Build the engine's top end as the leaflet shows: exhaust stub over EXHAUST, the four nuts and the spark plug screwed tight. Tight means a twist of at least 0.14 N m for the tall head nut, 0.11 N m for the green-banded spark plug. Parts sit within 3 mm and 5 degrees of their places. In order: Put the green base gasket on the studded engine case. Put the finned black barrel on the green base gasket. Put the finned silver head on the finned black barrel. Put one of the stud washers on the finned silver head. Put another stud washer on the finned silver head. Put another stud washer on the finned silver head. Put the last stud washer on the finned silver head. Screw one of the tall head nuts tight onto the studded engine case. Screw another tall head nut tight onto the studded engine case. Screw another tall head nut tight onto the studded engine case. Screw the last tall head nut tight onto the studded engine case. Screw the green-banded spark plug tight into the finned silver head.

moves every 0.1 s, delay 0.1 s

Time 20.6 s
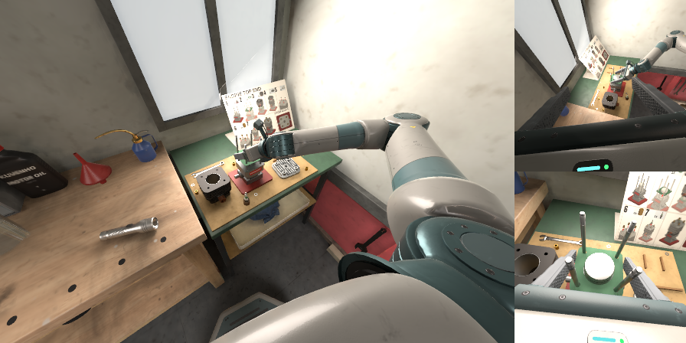C547 R487623393457563564583500556097e600570352 L409498310545552572584501446128e339532235 E476547

R500518498
R501512499
R501507499
hold
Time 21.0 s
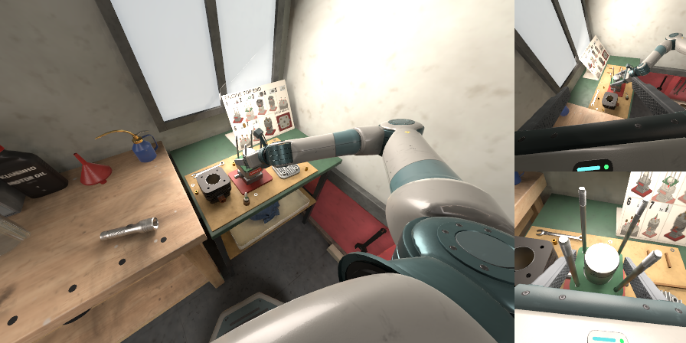C547 R487628392457563564583500556097e600573351 L409498310545552572584501446128e339533235 E476547

hold
hold
R501500499500500500514
R501500499500500500512
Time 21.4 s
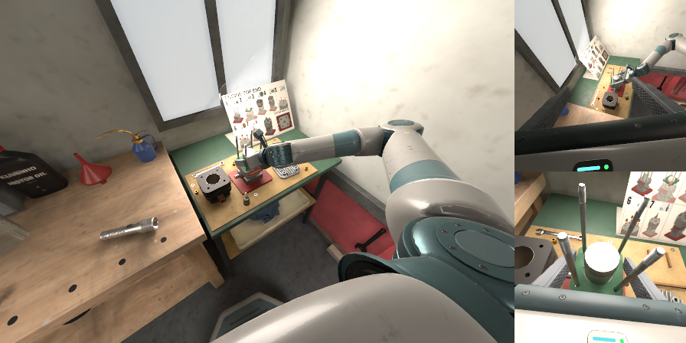C547 R487628392457563564583500556111e600573351 L409498310545552572584501446128e339533235 E476547

hold
hold
R501497499
R504488494
R507476489
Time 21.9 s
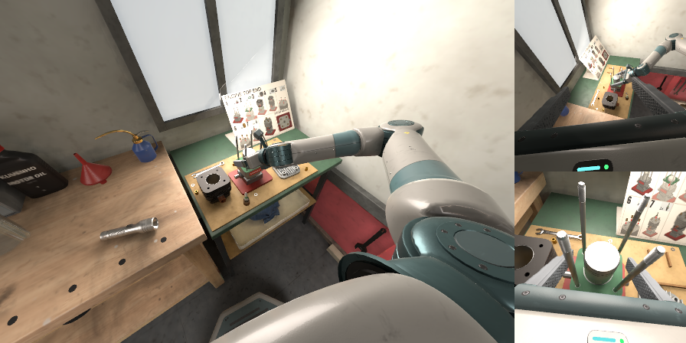C547 R487628392457563564583500556109e601573351 L409498310545552572584501446128e339533235 E476547

R511466483500500499500e510482499
R514461479499500499500e511475499
R519463472494500496500
R524467466488500492503
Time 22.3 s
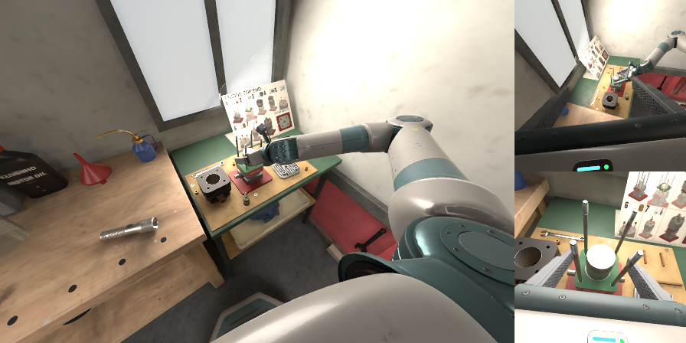C547 R490618387457564564583500556109e604566350 L409498310545552572584501446128e339533235 E476547

R528472461483500489500
R530476457481500487500
R530478454479500486500
R527478452479499486503e496466503 Le500501501
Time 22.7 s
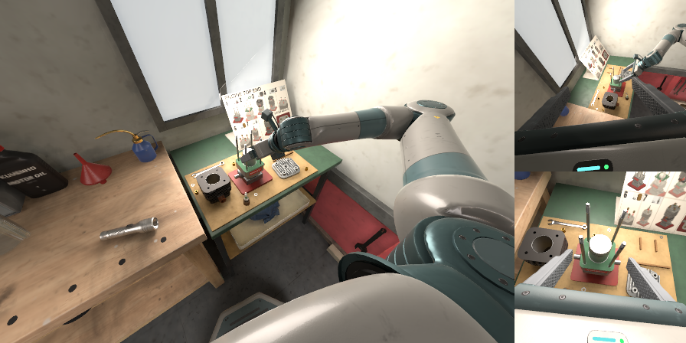C547 R499609375465578552583500556112e607555350 L409498310545552572584501446128e339533235 E476547

R519478446479499486500
R508478441480500486500
R490482439483500488500
R474487440487500490505e437477529
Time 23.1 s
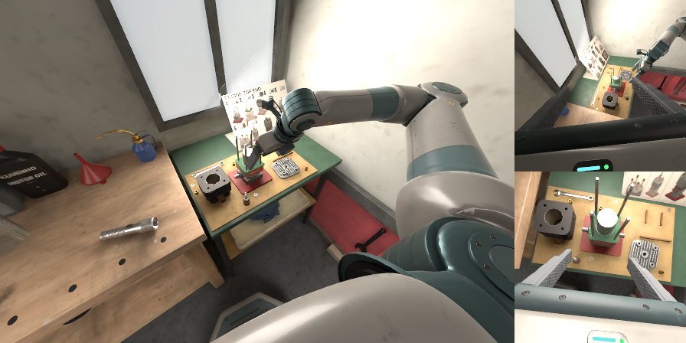C547 R504603360476591535583501556115e604548352 L409498310545552572584501446128e339533235 E476547

R459493446e425482530
R449500454497500497500e416488527
R442509468502500502500e417500521
R439517482507500505504e422511516
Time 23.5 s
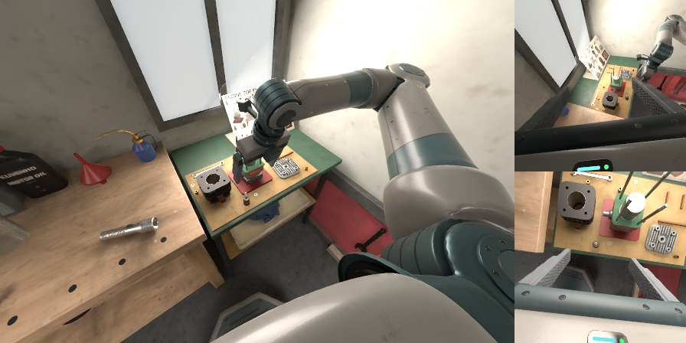C547 R491601342484595525583499556120e575541363 L409498310545553572585501447128e339532235 E476547

R441526501512499509500e438523510
R446532517516499512500e455534506
R453536531519499514500e474541503 Le500501501
R459537539520500514503e486546501
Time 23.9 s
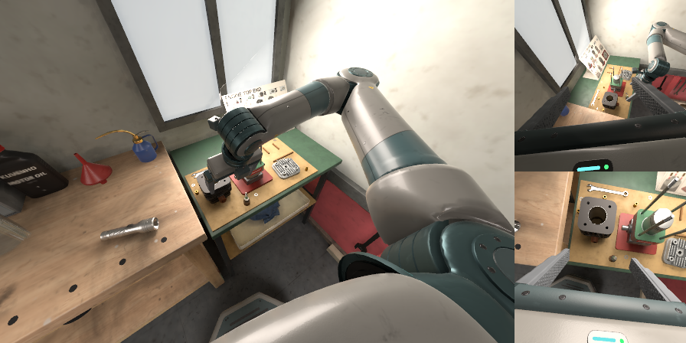C547 R472609342476589537583499556124e558550366 L409498310545552572584501447128e340533235 E476547

R464537542519500514500e493546498
R468536542518500513500e498544497
R473535537515499510500
R479532530511499507500
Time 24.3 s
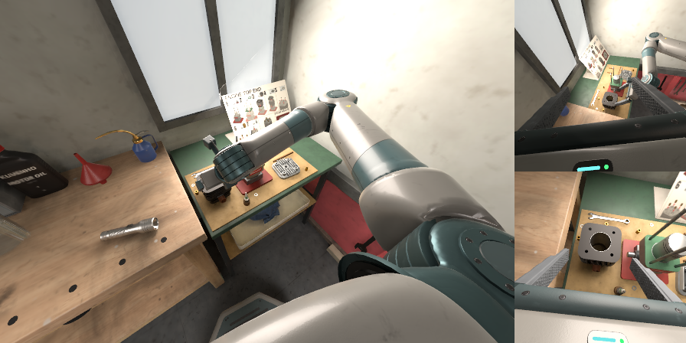C547 R460622356464576554583500556127e555564365 L409498310545552572584501446128e339533235 E476547

R487522520
R495512511
hold
R501501502501500501500
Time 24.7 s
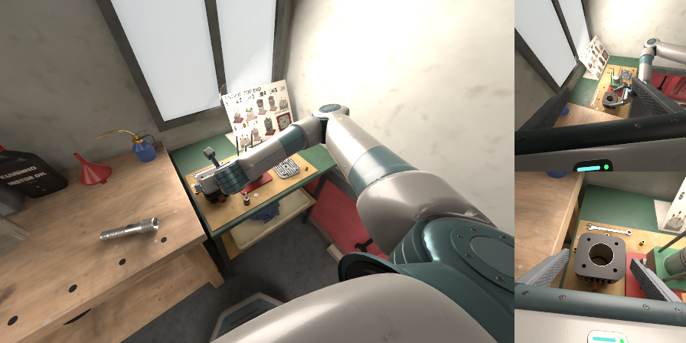C547 R455629362460570559583499556127e555569364 L409498310545552572584501446128e340533235 E476547

R501500500
hold
hold
R501500500
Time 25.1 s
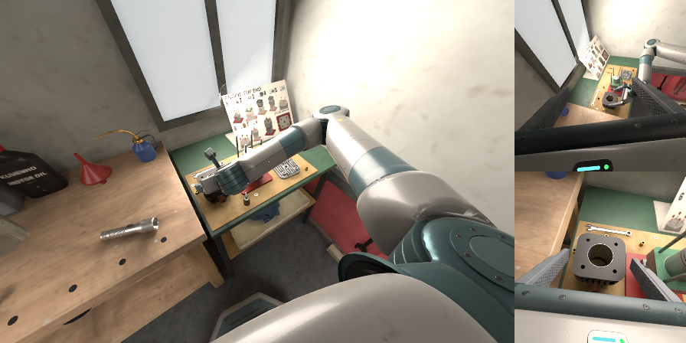C547 R455629362460570559583500556127e555569364 L409498310545552572584501446128e339533235 E476547

R501502501
R500503502
R500504503500500501500
R499505503
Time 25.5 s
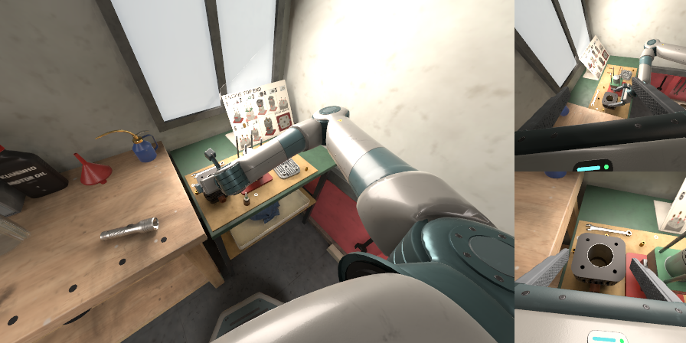C547 R455630363460570559583500556127e555570364 L409498310545552572584501446128e339533235 E476547

R500505503
R499505503
R499505503
R498505503
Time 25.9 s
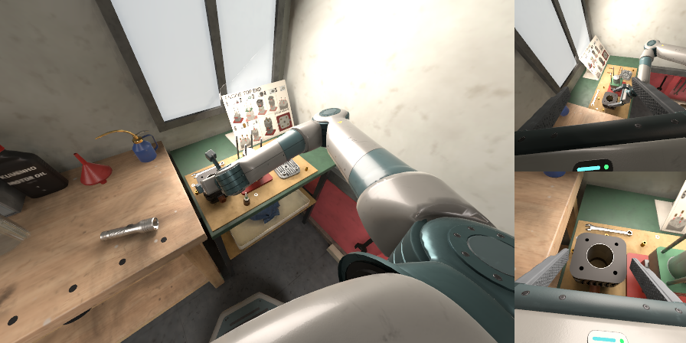C547 R454632364460570559583500556127e555571364 L409498310545552572584501446128e339533235 E476547

R499505503
R499505503
R499505503e497499500
R499505503e498500500
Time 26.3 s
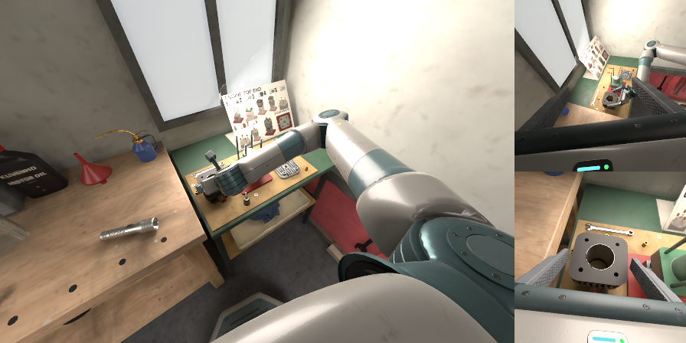C547 R454634365460570559583500556127e555572363 L409498310545552572584501446128e339533235 E476547

R498504503
R499505503
R499505503
R499505503
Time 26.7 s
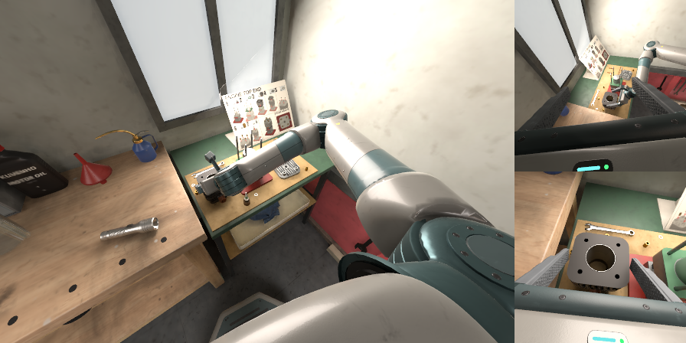C547 R453636366459570559583500556127e555573363 L409498310545552572584501446128e339533235 E476547

R499505503
R499505502
R499505502
R499505502
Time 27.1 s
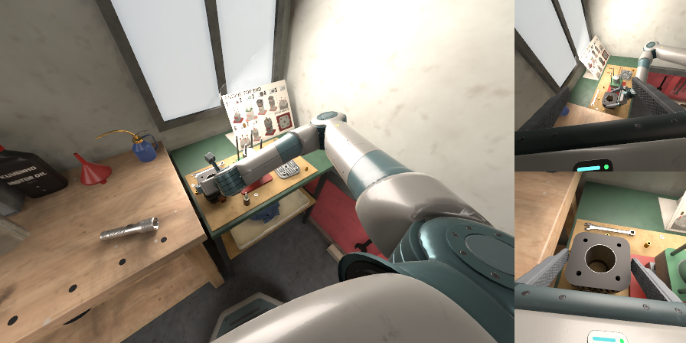C547 R452638367460570559583500556127e554574363 L409498310545552572584501446128e339533235 E476547

R499505503
R499505503
R499505503
R498505503
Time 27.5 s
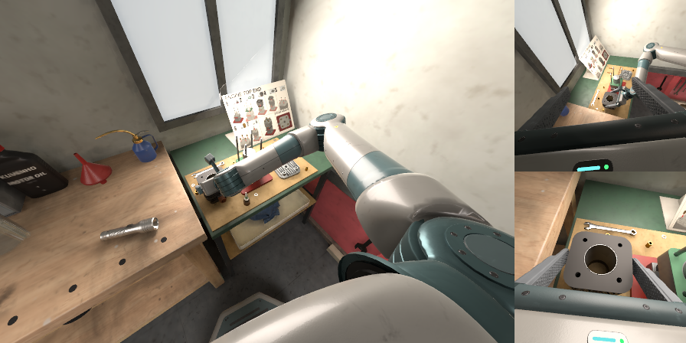C547 R451640368460570559583500556127e554575363 L409498310545552572584501446128e339533235 E476547

R498505503
R498505503
R499505503
R499504502
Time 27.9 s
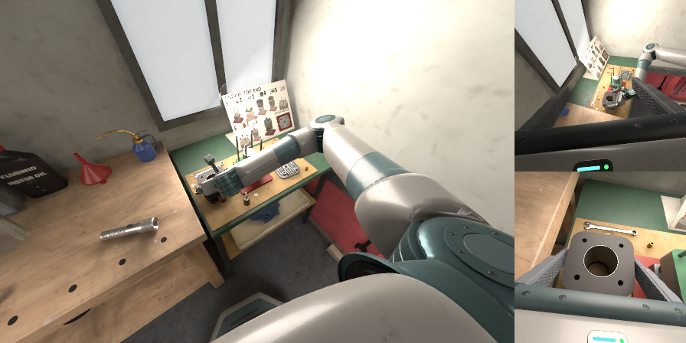C547 R450642370460570559583500556127e554576363 L409498310545552572584501446128e340533235 E476547

hold
R501501500
hold
hold
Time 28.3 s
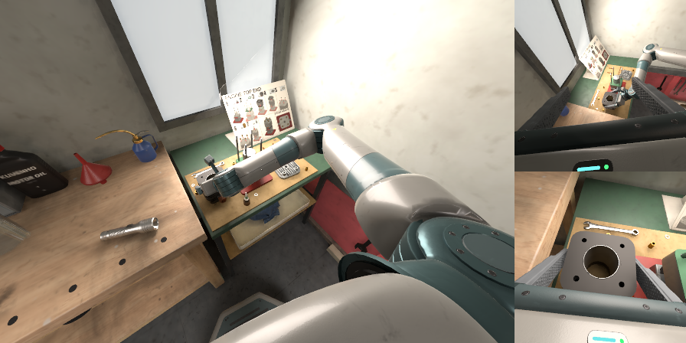C547 R450643370459570559583500556127e554577362 L409498310545552572584501446128e339533235 E476547

hold
R501499500500500500473
hold
hold
hold
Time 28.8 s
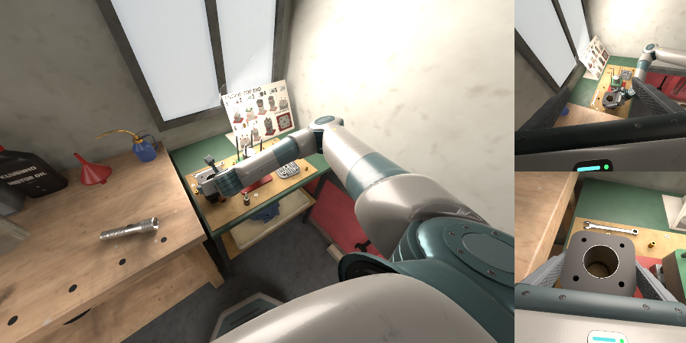C547 R450643370460570559583500556118e554577362 L409498310545552572584501446128e339533235 E476547

R501496499
R501484499e499488503
R502469500e500477505
R503448501e504466507
R505430502e506457507
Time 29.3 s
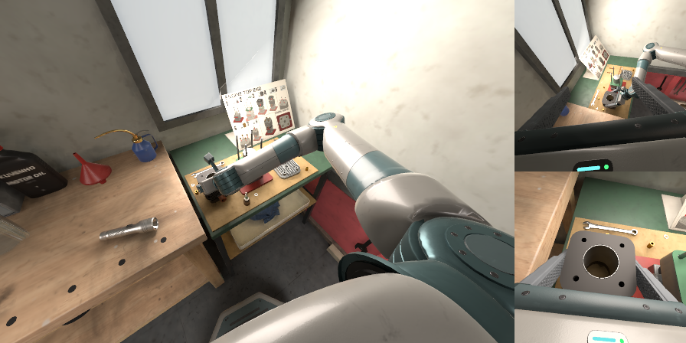C547 R451637370460571559583500556118e554572363 L409498310545553572584500446128e340532234 E476547

R508419501e510453506
R509416502e510451505 Le500502503
R508416503e512451503
R508418504e511450501 Le500503503
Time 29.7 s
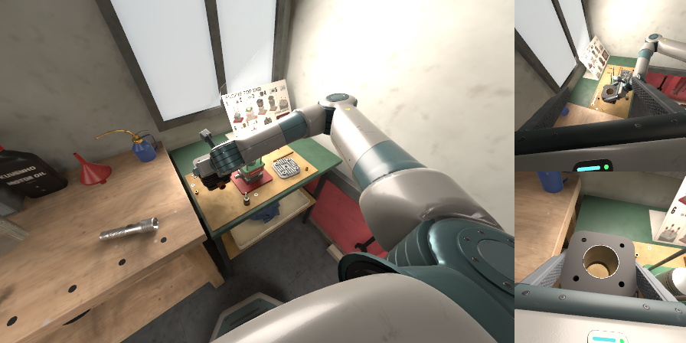C547 R453614371461571558583500556118e557557365 L409498310545552572584501447128e340532234 E476547

R510419505e514451499
R512419505e516452497
R515420507e521454495
R520423509e525455492
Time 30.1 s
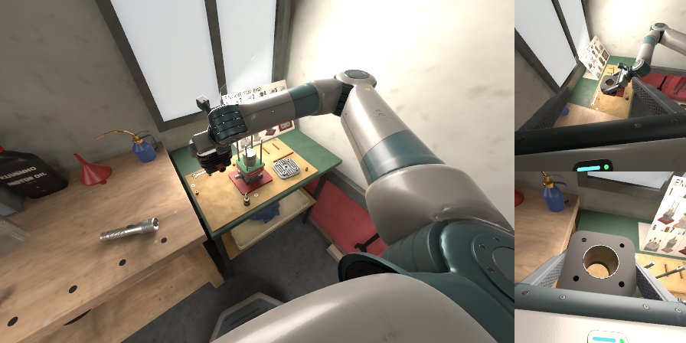C547 R457592373461571558583500556118e562543364 L409498310545552572584501446128e340533234 E476547

R528428514e535463490
R537437520e545470487
R548455526e557486485
R556473530e564498482
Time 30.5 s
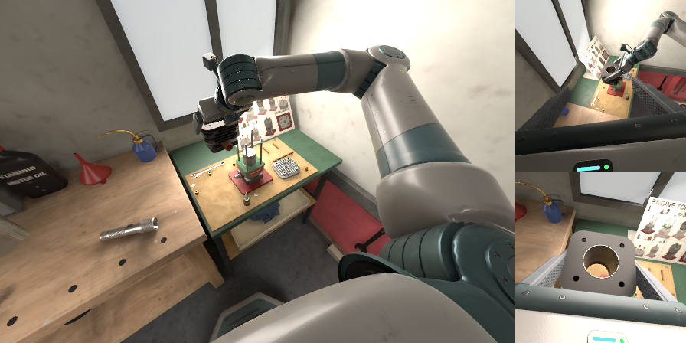C547 R467573379460571558582500557118e576532361 L409498310545552572584501446128e340533235 E476547

R560493532e565510480
R557505530e559518480
R544514522e544519484
R528517512501501500500e528516490
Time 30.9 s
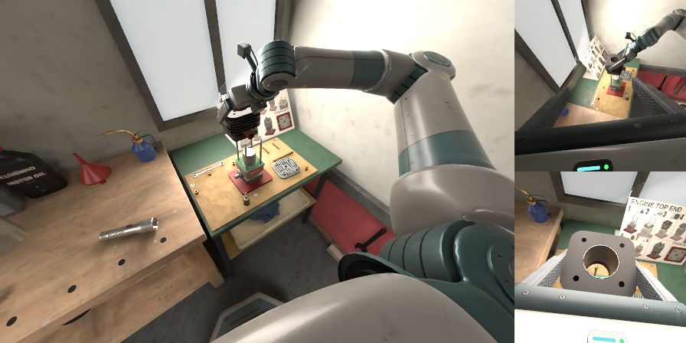C547 R484575389459570559583501556118e596537354 L409498310545553572584501446128e339533234 E476547

R514514504e513510495
R505508499e503507499
R502502498e501504500
R501497497e501500500
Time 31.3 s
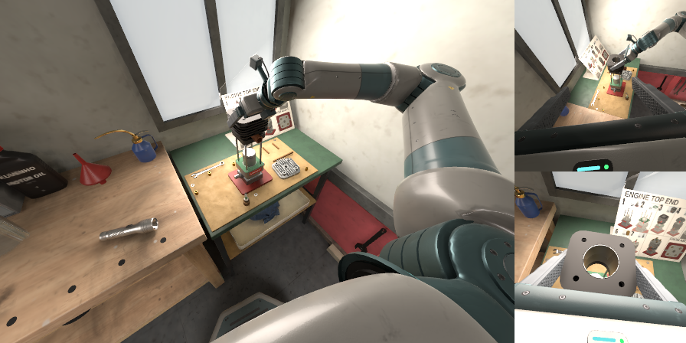C547 R488581391460570559583500556118e599541353 L409498310545553572584501446128e339533234 E476547

Re500499500
hold
hold
hold
hold
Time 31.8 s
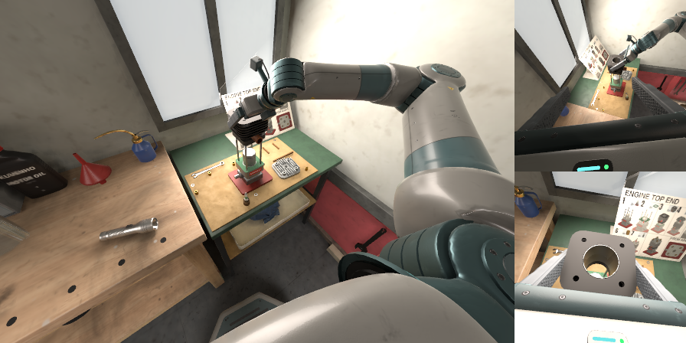C547 R488581391460570559583500556118e599540353 L409498310545553572584501446128e339532234 E476547

hold
R500493496
R500493496501500501500
hold
R501493496
hold
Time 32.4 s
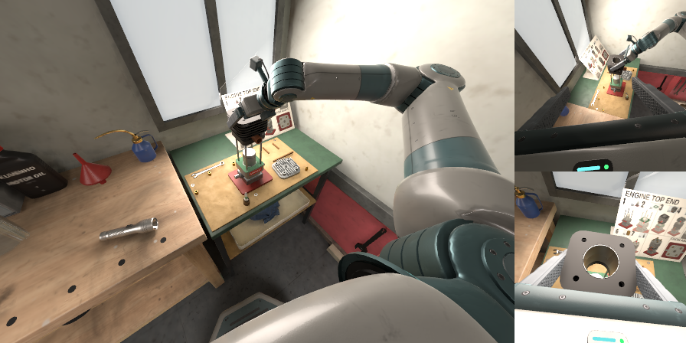C547 R487581391460570559583500556118e599540353 L409498310545553572584501446128e339532234 E476547

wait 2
R501495497
R501497498500500499500
R501499498
R501501498
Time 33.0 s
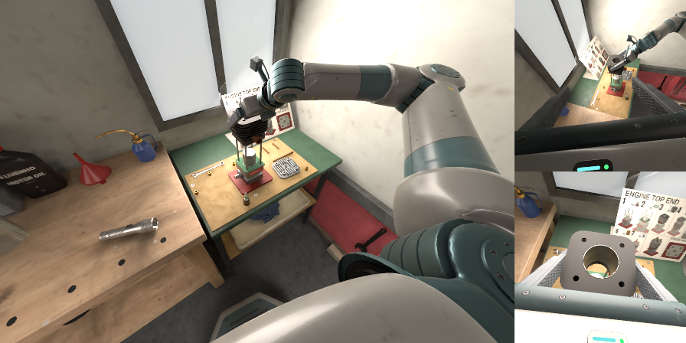C547 R487581391460570559583500556118e599540353 L409498310545553572584501446128e339532235 E476547

R501502497
R501501496
R501499496
hold
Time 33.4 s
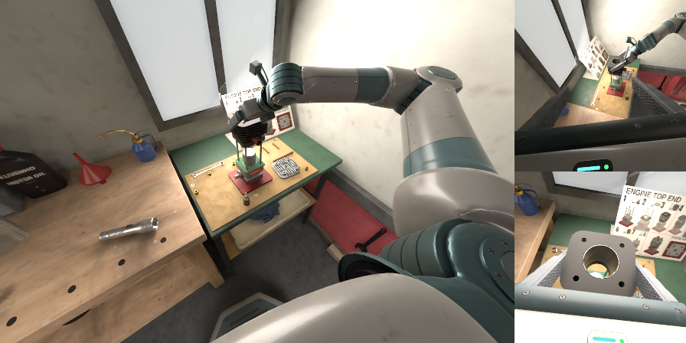C547 R487583391460570559583500556118e599542353 L409498310545553572584501446128e339532234 E476547

hold
hold
hold
R501504497e498504501
R501515497e499510501
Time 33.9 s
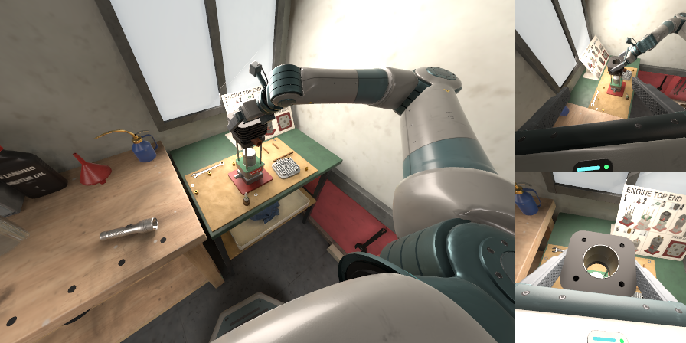C547 R487584391460570559583500556118e599542354 L409498310545553572584501446128e339533234 E476547

R502526497e500514501 Le500502501
R502530497e500517501 Le500503502
R502530497e498518501
R501530497e499517501
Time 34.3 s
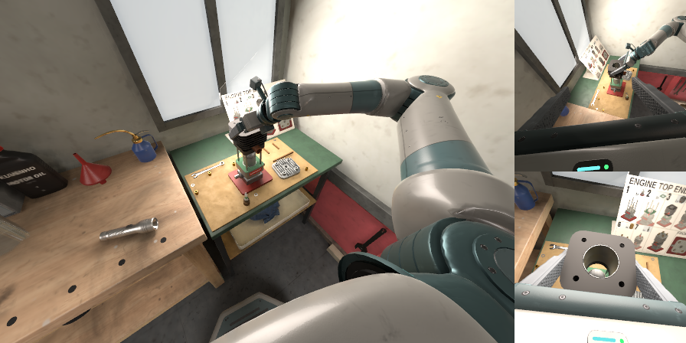C547 R487595391460570559583500556118e599548354 L409498310545553572584501446128e339533234 E476547

R501531496e498518501 Le500502501
R501531496e498518501 Le500502501
R501530496e498518501 Le500501501
R502528497e498514500
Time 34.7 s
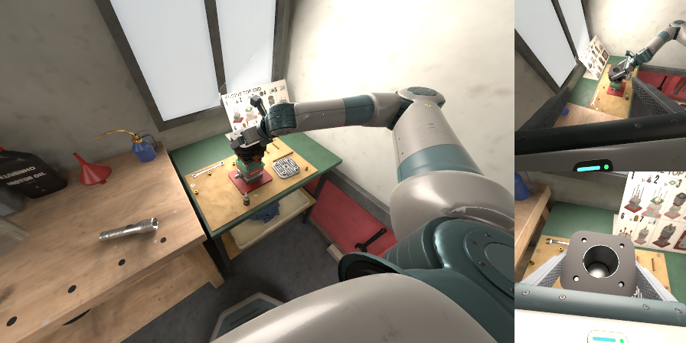C547 R487607391460570559583500556118e599554354 L409498310545553572584501446128e339532234 E476547

R502521497
R502513497
R501506497
R501503497
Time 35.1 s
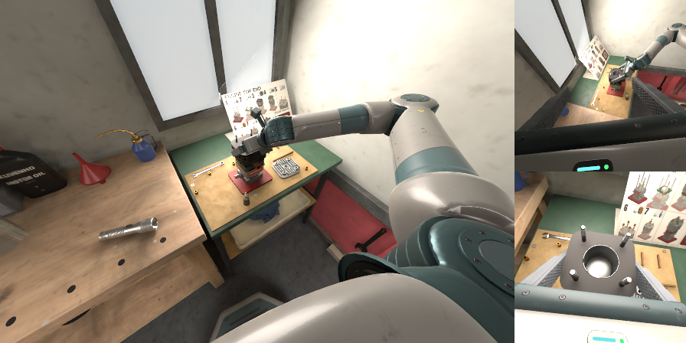C547 R487614391460570559583500556118e599557354 L409498310545553572584501446128e339532234 E476547

R501501497
hold
hold
hold
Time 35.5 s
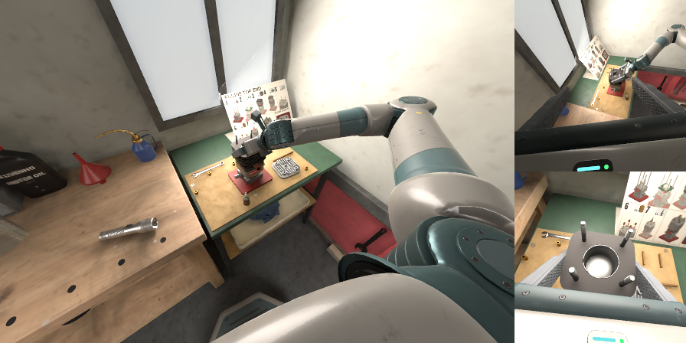C547 R487616391460570559583500556118e599558354 L409498310545553572584501446128e339532234 E476547

R500499498500500500515
hold
hold
hold
R503496497
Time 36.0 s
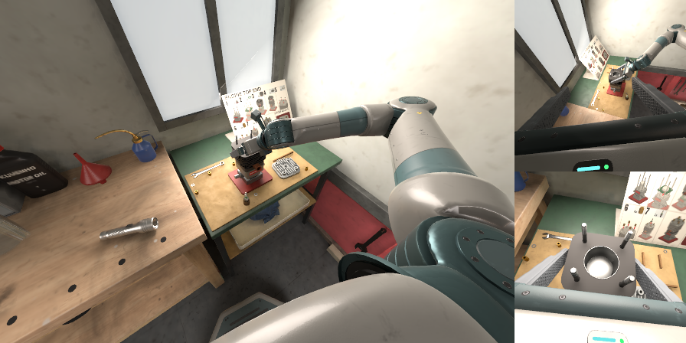C547 R487615391460569560583500556128e599559354 L409498310545552572584501446128e339532235 E476547

R505483493
R509469487499500499500
R511460481498501498500e506475498 Le500501502
R513461472494501496500e503470499 Le500501502
